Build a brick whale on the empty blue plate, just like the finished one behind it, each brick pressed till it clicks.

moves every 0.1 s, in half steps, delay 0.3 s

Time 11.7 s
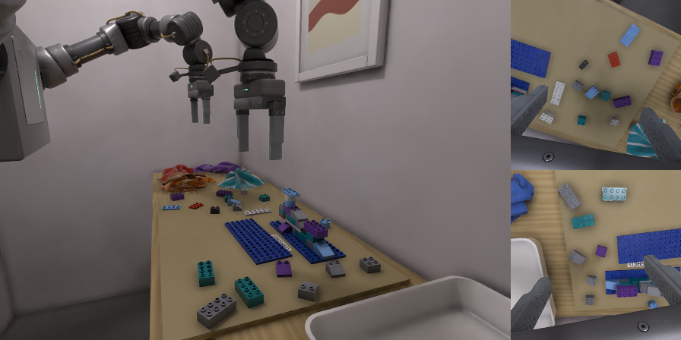C512 R500524377500600500451500587110e472438324 L452513484500600500451500587110e395435506

hold
B500500494
B501500480
R499500497 B502500461
L502500494 B503500447
R501502492 L504498491 B503500440
R500500494 B503500440
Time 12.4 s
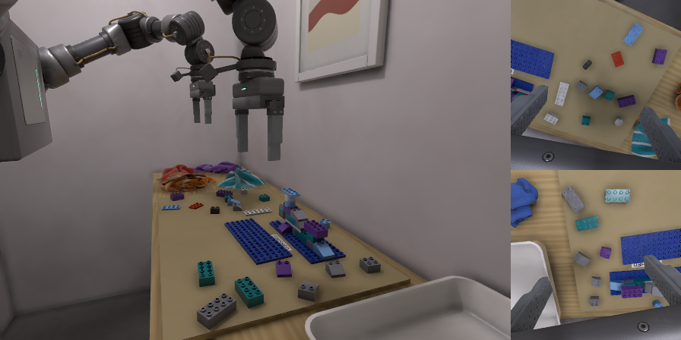C512 R499524372500600500454500589110e471438322 L456513481500600500454500589110e398435505

B503500448
B502500464
R499498508 L497500507 B502500483
L499502508 B508500497
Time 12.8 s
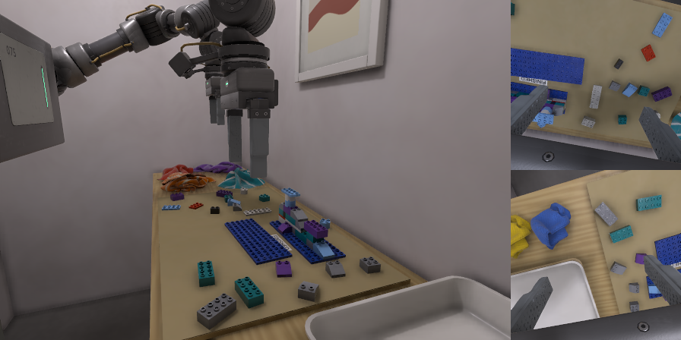C512 R494524344500600500471500596110e457439301 L471513458500600500471500596110e417435494

R501500507 L499502508 B521500502
B535500501
B543500500
B542500500
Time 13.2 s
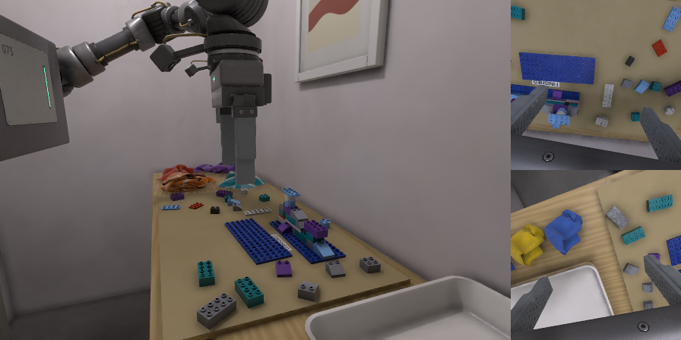C512 R493524338500600500475500597110e453439294 L475512454500600500475500597110e426435489

B533500500
B516500500
hold
hold
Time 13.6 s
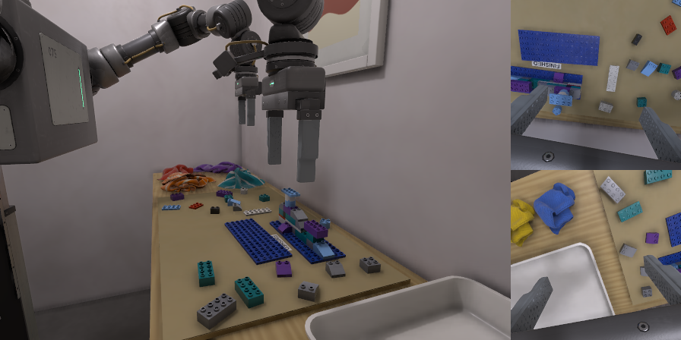C512 R512525343499600500475500597110e469439299 L494514459499600500475500597110e441435494

hold
hold
hold
hold
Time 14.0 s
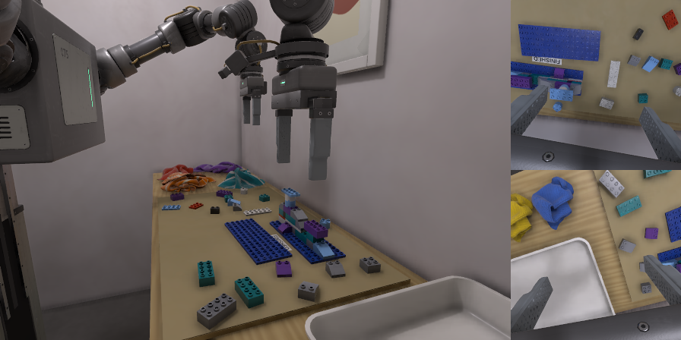C512 R512524343500600500475500597110e472438299 L494513459500600500475500597110e445434496

hold
hold
hold
hold
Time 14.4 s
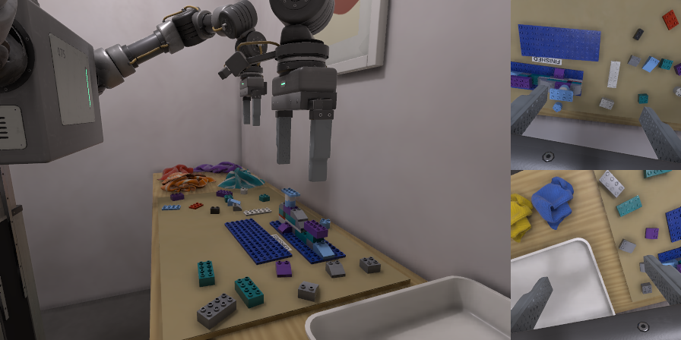C512 R514525344499600500475500597110e473439300 L496514459499600500475500597110e445435495

R504506501 L504506501
R506516502e500512500 L506516502e500514500
R502528501e500528500 L502528501e500528500
R498540499e500542500 L498540499e500542500
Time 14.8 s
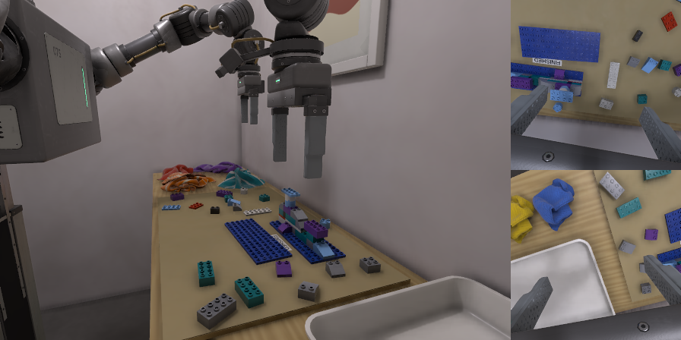C512 R512524343500600500475500597110e473439300 L494513459500600500475500597110e445435495

R496552499e503550499 L496552499e502550501
R498554499e503550499 L500554500e502552501
R502548501e502546501 L502550501e502548501
R502544501e500544500 L500544500e500544500
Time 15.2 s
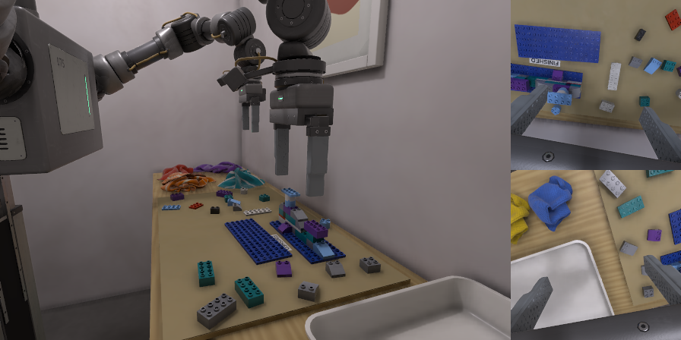C512 R513531343500600500475500597110e473444300 L494520459500600500475500597110e445440495

R499544502e500544500 L498544499e500544500
R497542501e500544500 L498540499e500542500
R498538499e500540500 L500538500e498540499
R500528500e496534500 L500528500e497534497
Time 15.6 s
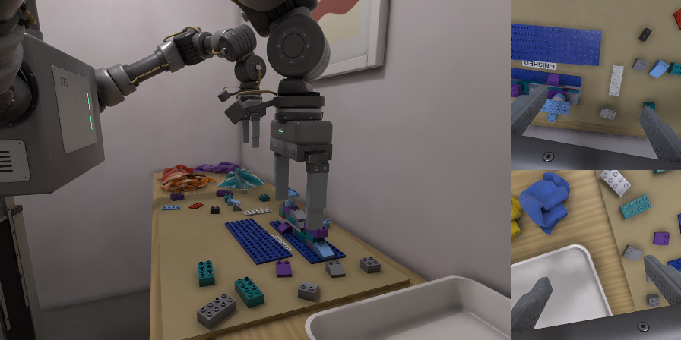C512 R513541343500600500475500597110e473454299 L495530459500600500475500597110e446450495

L500514500e497518497
hold
hold
hold
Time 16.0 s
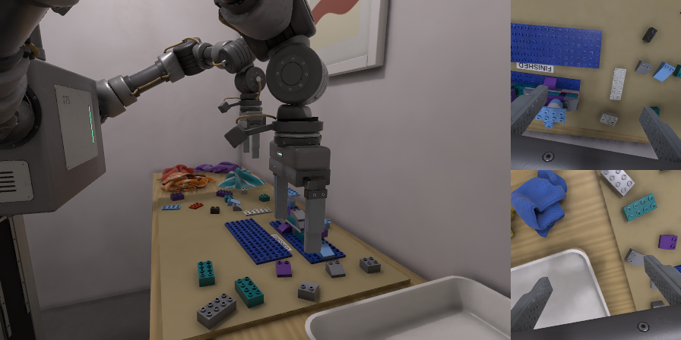C512 R513548343500600500475500597110e473462299 L495537459500600500475500597110e445458495

hold
hold
L494504487500510494500e494490500
L490506472503524488500e487480499
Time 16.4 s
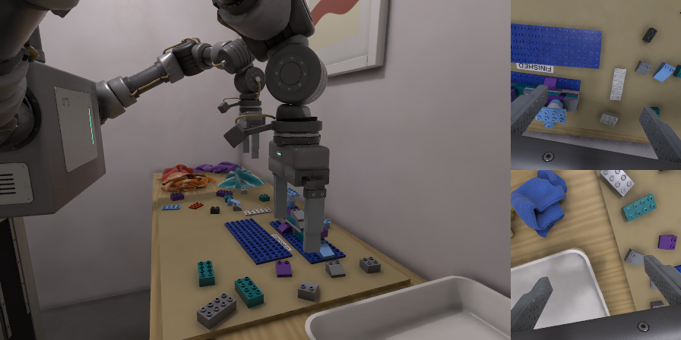C512 R513548344500600500475500597110e473462300 L494537459500600500475500597110e445459495

L485508462503542477500e483480510
L485508457501556470500e485490526
L485510457498560469500e489504539
L484510459494554472500
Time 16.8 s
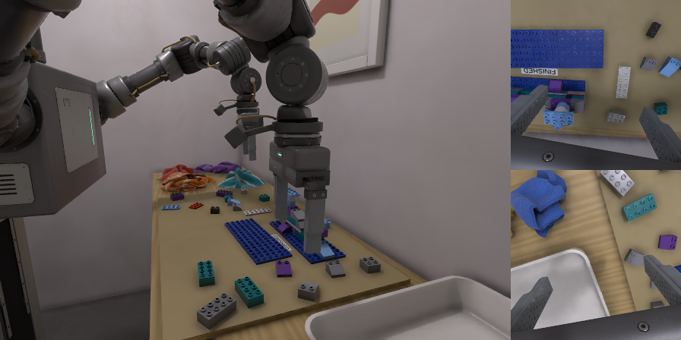C512 R513548344500600500475500597110e473462300 L494538455506600501486500599110e444457495

L486510464496540479500
L490506470496526488500
L495504481498512495500
hold
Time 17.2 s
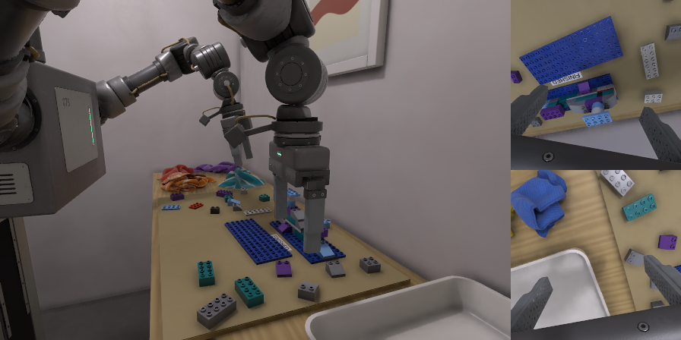C512 R513548344500600500475500597110e473462300 L490540447526596493525500597110e442456501

hold
hold
R500500500
L502500501500504500460
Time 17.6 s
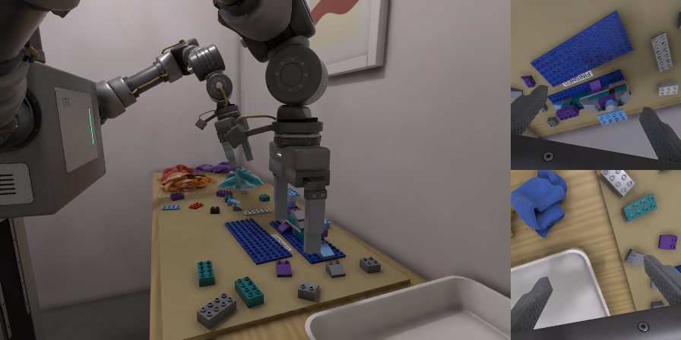C512 R513548343500600500475500597110e473462300 L490541443529595490533500594110e441457502

L509508510501514503460
L519520523502528505460
L527530535505550509467
L534534539506568511500e508520507
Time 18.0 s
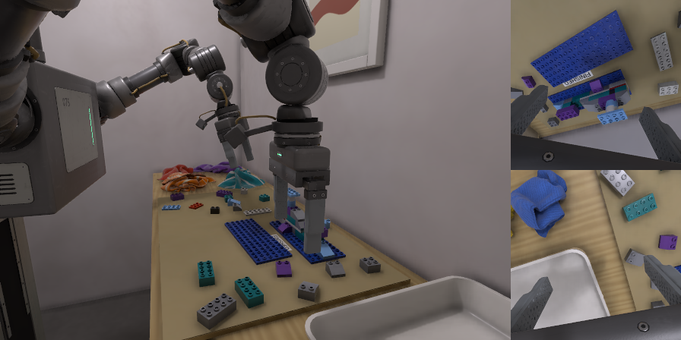C512 R513548343500600500475500597110e473462300 L490541444528595490535500594107e441457502

L536534538508578512500
L536532538511582509500
L534532538514584508500
L534534539515584506500
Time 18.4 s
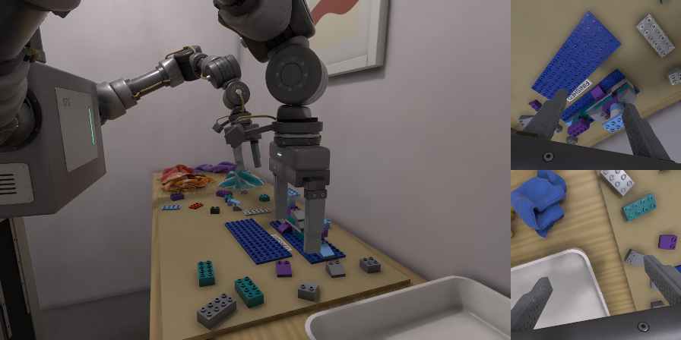C512 R513548344500600500475500597110e473462300 L496547451516597484567501574066e443462505

L534534539516582502500
L534534539517582500500e525522450
L535532540518582499500e526534457
L535534540517582496500e526542467
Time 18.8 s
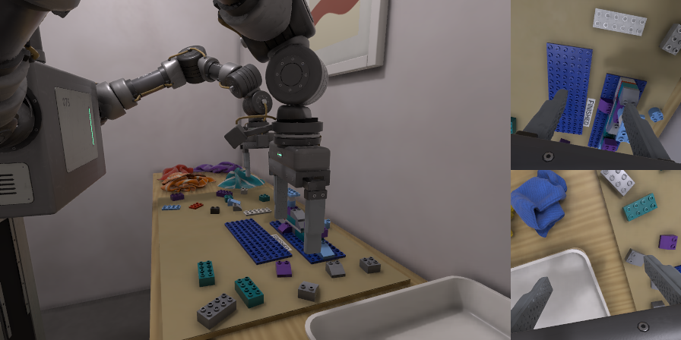C512 R513548343500600500475500597110e473462300 L503554459502599488597501525066e447464498

L535534542516584493500e520540482
L534532539514582493500e516538493
L533530541515582491500e510536506
L532532539513582488500e505530519
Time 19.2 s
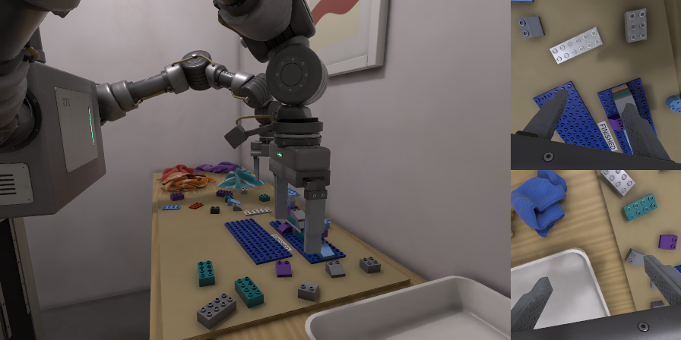C512 R513548343500600500475500597110e473462300 L510561467500600499594500467066e452470489

L534534539510584487500e499528534
L535532540508580486500e496526542
L534534539506570485500e496528542
L532536539504556489500e497532535
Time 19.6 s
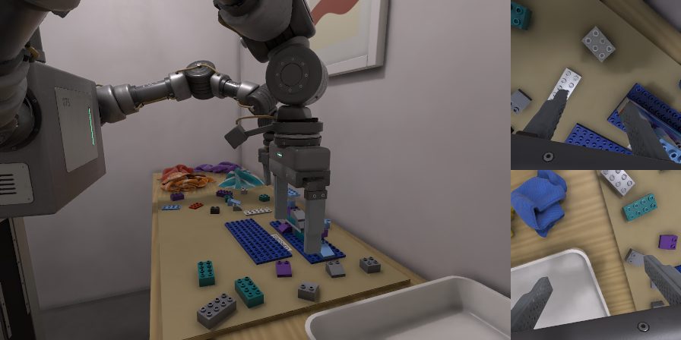C512 R513548343500600500475500597110e473462300 L517567475508599507561500420066e455478489

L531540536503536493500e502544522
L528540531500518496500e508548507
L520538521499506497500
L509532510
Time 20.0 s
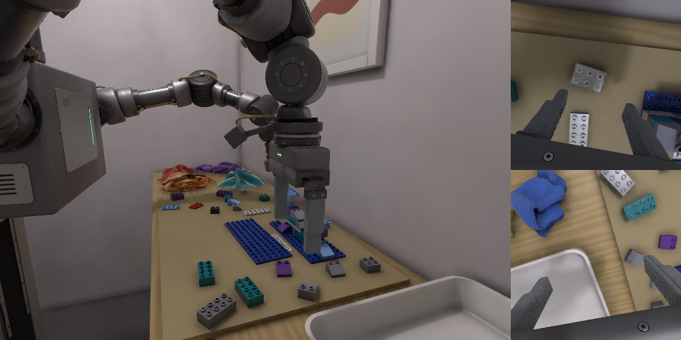C512 R513548344500600500475500597110e473463300 L523575483519598504519501402066e454484497

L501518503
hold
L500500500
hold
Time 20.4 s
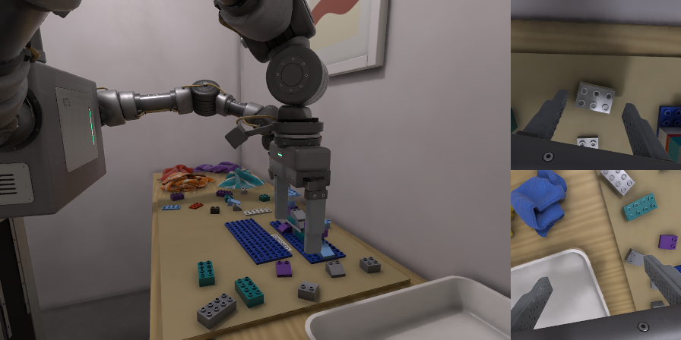C512 R513548343500600500475500597110e473462300 L527582487520598503514500401066e455492498

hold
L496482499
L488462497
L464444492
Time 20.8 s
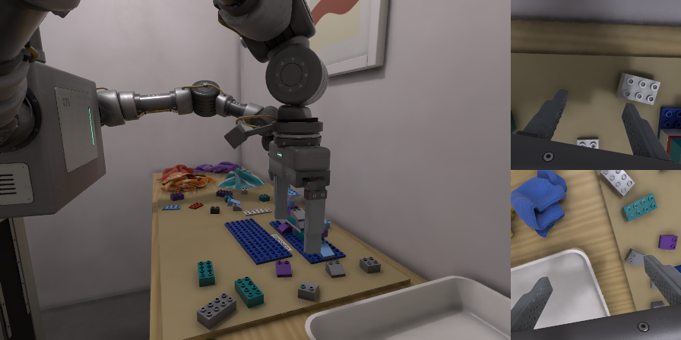C512 R513548343500600500475500597110e473462300 L527582487521598503514500401066e455492498

L436438487500500504500
L418436484499502508500
L410442483498500514500
L405448479497500518500
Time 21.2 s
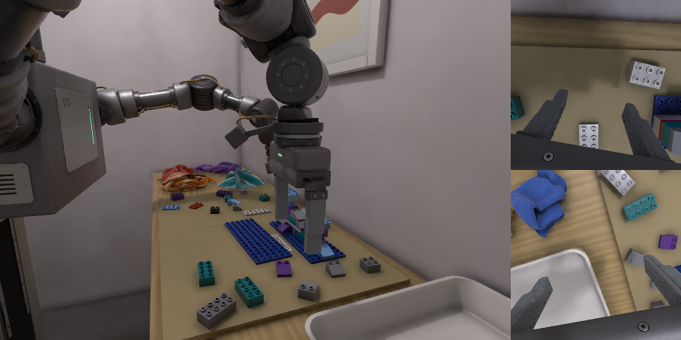C512 R513548343500600500475500597110e473462300 L522574486521598503514500401066e453487501

L405452479496500520500
L414458483497500518500e477458514
L428464486499500519500
L448474490498500514500
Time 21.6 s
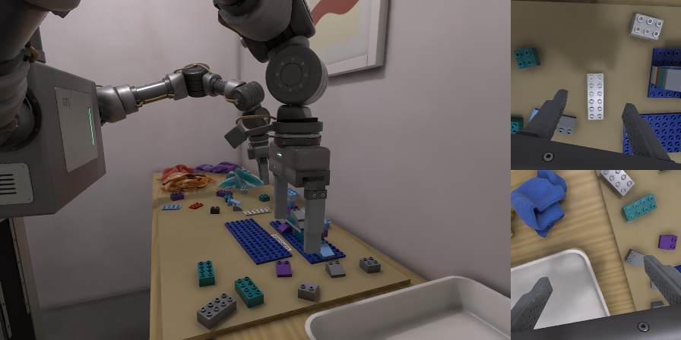C512 R513548343500600500475500597110e473462300 L504563482512599502514500401066e446476510

L466484493498500510500
L483492495
hold
hold
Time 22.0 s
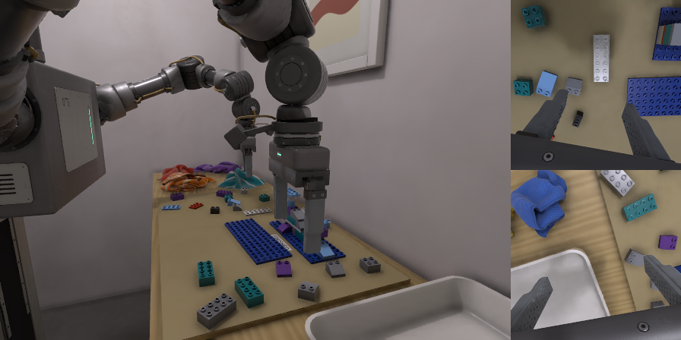C512 R513548343500600500475500597110e473462300 L491556479501600501514500401066e442469512

hold
B500500495
B500500481
R499500497 B500500462
B500500450
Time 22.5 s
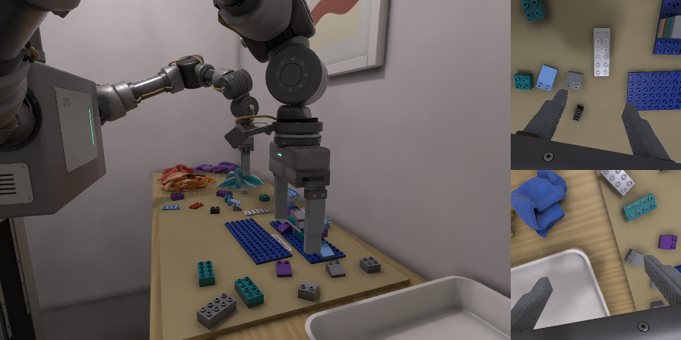C512 R513548343500600500475500597110e473462300 L490556479500600500514500401066e442468513

L500498494 B500500449
R499500497 B500500459
B500500477
hold
